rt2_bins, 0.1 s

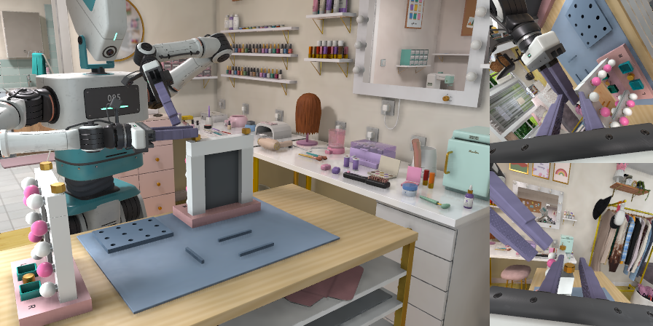R 505 -2 278, 44 90 -1, 90 -44 1, 33. L 433 1 311, 73 -22 -65, -42 60 -68, 33. Base. Camera 1338 -791 503, -61 75 -27, 78 63 1

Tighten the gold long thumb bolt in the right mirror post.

0 128 118 130 119 132 129 189 128 128 128 128 128 128 189 128 128 128
